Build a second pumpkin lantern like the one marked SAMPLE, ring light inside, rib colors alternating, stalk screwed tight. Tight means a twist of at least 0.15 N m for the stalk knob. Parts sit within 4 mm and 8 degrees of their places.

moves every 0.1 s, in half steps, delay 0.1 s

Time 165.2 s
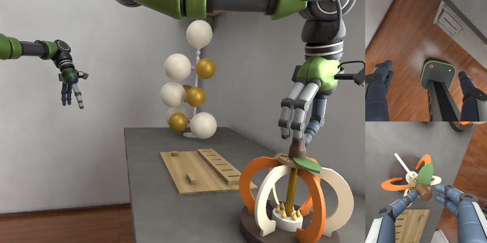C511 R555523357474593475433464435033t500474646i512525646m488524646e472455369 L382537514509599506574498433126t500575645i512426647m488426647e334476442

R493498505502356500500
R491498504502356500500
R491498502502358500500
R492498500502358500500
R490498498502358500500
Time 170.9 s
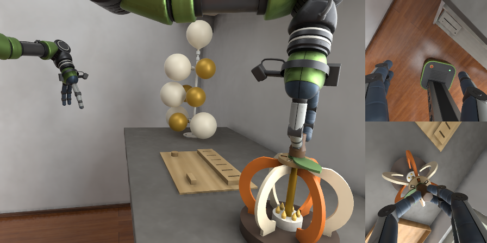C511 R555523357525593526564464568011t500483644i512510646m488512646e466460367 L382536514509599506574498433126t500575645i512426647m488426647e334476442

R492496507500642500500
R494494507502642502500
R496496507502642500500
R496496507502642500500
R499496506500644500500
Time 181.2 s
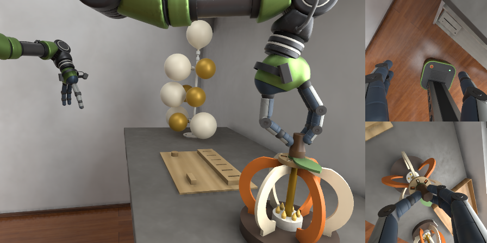C511 R555523357535593489589464473011t500483644i512510646m488512646e465460369 L382536514509599506574498433126t500575645i512426647m488426647e334476442

R501496504500644500500
R501496504500644500500
R502496502500644500500
R502496502500644498500
R502496500500642498500
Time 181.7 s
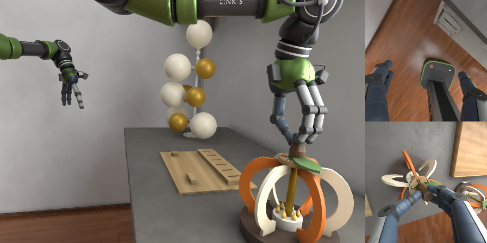C511 R555523358509593465525464410011t500483644i512510646m488512646e469458370 L382537514509599506574498433126t500575645i512426647m488426647e334476442

R502496498500642498500
R500496498500642498500
R501496496500644498500
R499496496498640498500
R499496496498620498500
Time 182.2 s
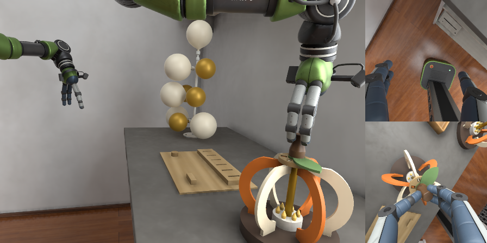C511 R556523357475593474437464431011t500483644i512510646m488512646e473454369 L382537514509599506574498433126t500575645i512426647m488426647e334476442

R497496497498596500500
R497496497498560500500
hold
R496496501498512500500
hold
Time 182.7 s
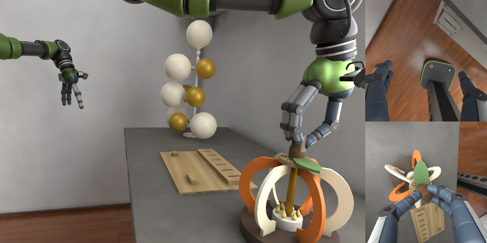C511 R556523357465593493409464481011t500484644i512510646m488512646e474453368 L382536514509599506574498433126t500575645i512426647m488426647e334476442

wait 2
Rt500511496i500492497m500491496
Rt500499500i500499500m500499500
Rt500498500i500501500m500501500
R496496501t500497500i500502500m500502500
Rt500497500i500504500m500503500
Rt500492500i500512499m500510499
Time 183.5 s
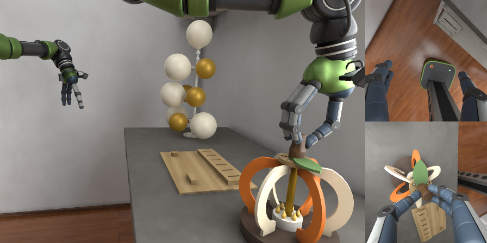C511 R556523357465593493408465483015t500481645i512513647m488514647e474453368 L382536514509599506574498433126t500575645i512426647m488426647e334476442

Ri500513499m500510500
Rt500496501
Ri500504500
hold
R496498499500488500500
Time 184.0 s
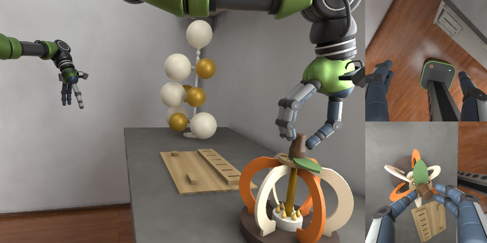C511 R556523357465593493408464482034t500474645i512526646m488524646e474453368 L382537514509599506574498433126t500575645i512426647m488426647e334476442

R496498501500466500500i500499500
R495496505500434500500
R492496507500402500500
R492496507500378500500
R490498506502366500500
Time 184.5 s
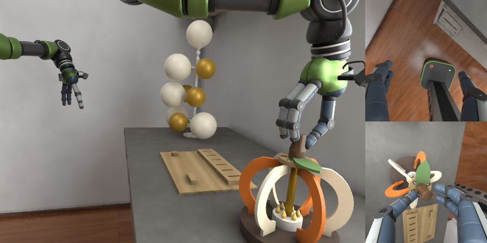C511 R556523357468593483418464456033t500474646i512525646m488525646e473454368 L382537514509599506574498433126t500575645i512426647m488426647e334476442

R493498505502360500500
R493498505502358500500
R491498502502358500500
R491500502502358500500
R492498500502358500500
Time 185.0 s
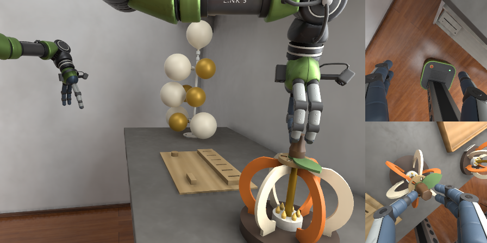C511 R555523357500593464500464407033t500474646i512525646m488525646e468458369 L382537514509599506574498433126t500575645i512426647m488426647e334476442

R490498500500358500500
R490498498500358500500
R492498498500358500500
R493498496502358502500
R495498495500358502500
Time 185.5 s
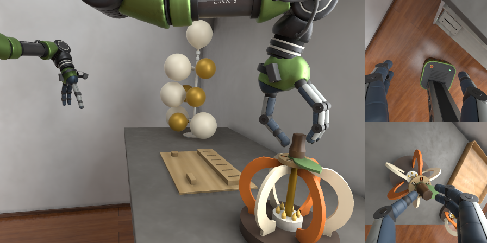C511 R554523357529593477573463442033t500474646i512525646m488525646e465460369 L382537514509599506574498433126t500575645i512426647m488426647e334476442

R495498495500358502500
R495498495500358502500
R497496495500358502500
R497496495500358502500
R499496494500358500500
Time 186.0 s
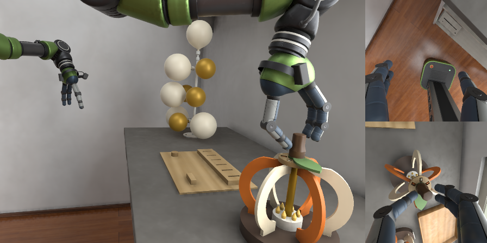C511 R555523357534593512588464530033t500474646i512525646m488525646e465460367 L382537514509599506574498433126t500575645i512426647m488426647e334476442

R499498494498358500500
R501498496498370500500
R500498498498392500500
R498498498498422500500
hold
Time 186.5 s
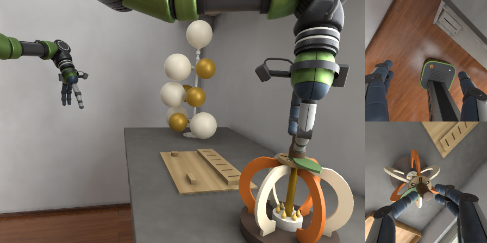C511 R555523356511593535528464589033t500474646i512525646m488525646e469457366 L382537514509599506574498433126t500575645i512426647m488426647e334476442

hold
R496496501500494500500
hold
hold
Rt500504500i500497500m500496500
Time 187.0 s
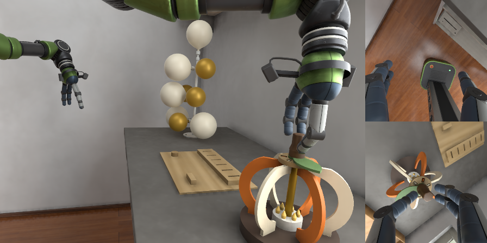C511 R555523356503593536510464593033t500474646i512525646m488525646e469457366 L382537514509599506574498433126t500575645i512426647m488426647e334476442

R498498500t500505500i500496500m500495500
Rt500505500i500496500
Rt500505500i500496500m500495500
Rt500505500i500496500m500495500
Rt500505500i500496500m500495500
Rt500503500i500496500m500495500
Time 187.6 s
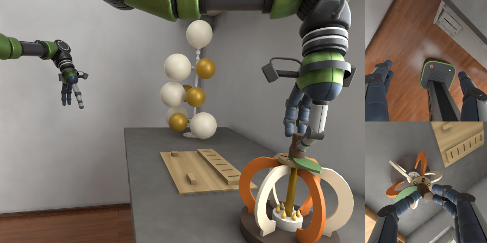C511 R555523356503593536510464593021t500481646i512520646m488518646e469457366 L382537514509599506574498433126t500575645i512426647m488426647e334476442

Rt500499500i500496500m500495500
Rt500499500i500496501m500501500
Ri500496500m500501499
Ri500495500
Ri500494500
Rt500505498i500498499m500498499
Rt500511496i500494497m500493498
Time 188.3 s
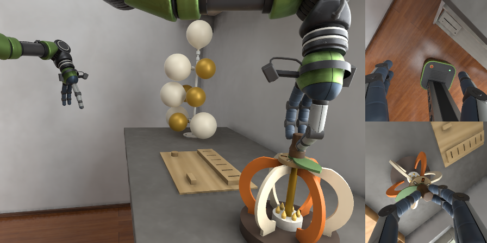C511 R555523356503593536510464593016t500481646i512513647m488517646e469457366 L382537514509599506574498433126t500575645i512426647m488426647e334476442

R498498502500504500500t500513495i500493496m500491497
R498496502500522500500t500514495i500490496m500490497
R497496503500548500500t500515494i500489495m500489496
R495496503500582498500t500517492i500487494m500487495
R495496505500612498500t500519491i500486493m500486494
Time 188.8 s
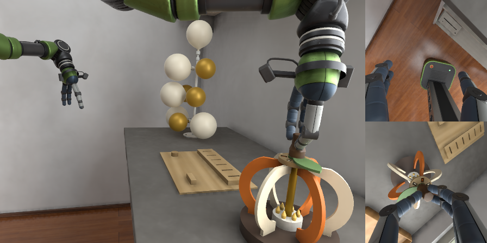C511 R555523356509593535525464590012t500484645i512512646m488515646e469457366 L382536514509599506574498433126t500575645i512426647m488426647e334476442

R495496505500630500500t500521490i500484493m500484494
R494494507500638500500t500522489i500483492m500483493
R496494507500642500500
R496494507500642500500m500484493
R498494508500644500500
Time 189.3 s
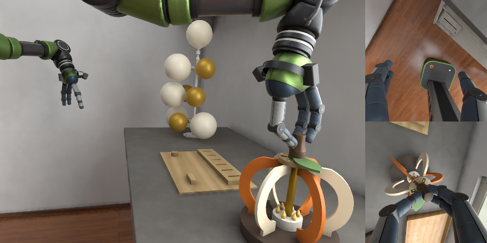C511 R554523357533593513586464536011t500484644i512511646m488514646e466460367 L382537514509599506574498433126t500575645i512426647m488426647e334476442

R501494506502644500500
R501494506502644500500
R503494505502642498500
R503494505500642498500
R503494505500644498500
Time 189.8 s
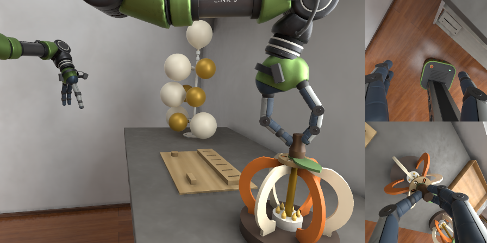C511 R555524358527593476571464440011t500484644i512511646m488514646e466460369 L382537514509599506574498433126t500575645i512426647m488426647e334476442

R503494503500644498500
R504494501502644498500
R504494499502644498500
R504494499500644498500
R503494497500644498500
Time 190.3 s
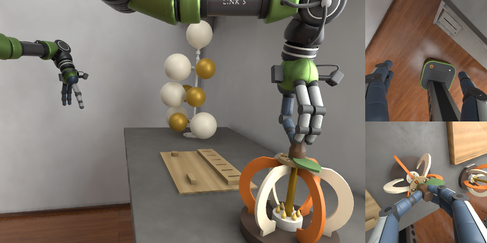C511 R556524358498593464497464407011t500485644i512511646m488514646e469457370 L382537514509599506574498433126t500575645i512426647m488426647e334476442

R503494497500644498500
R501494496500644498500
R501494494498640498500t500521490i500485493
R497496495498622498500m500482492
R494496499498598498500i500489495m500480490
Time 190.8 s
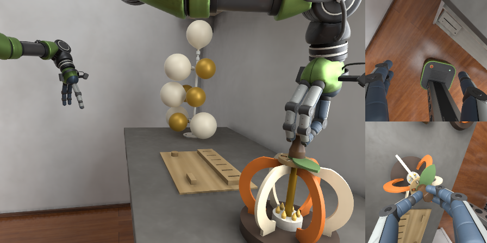C511 R557523357469593482421464451008t500486643i512507644m488516647e474453368 L382536514509599506574498433126t500575645i512426647m488426647e334476442

R494496501500562500500t500519492i500492496m500478490
R493496505500534500500i500497499m500477489
R493496505
hold
hold
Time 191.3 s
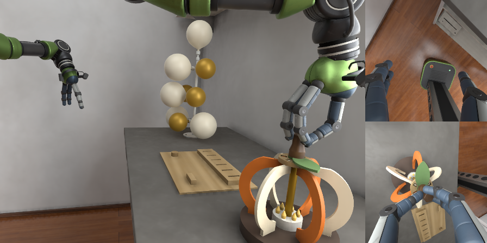C511 R557523356465594493408465482005t500487643i512502643m488517647e474453367 L382536514509599506574498433126t500575645i512426647m488426647e334476442

Ri500499500m500476488
Rt500509497m500487495
Rt500499500i500499500m500499500
Rt500499500i500502500m500501500
Rt500498500i500503500m500503500
Rt500497499i500505500m500504499
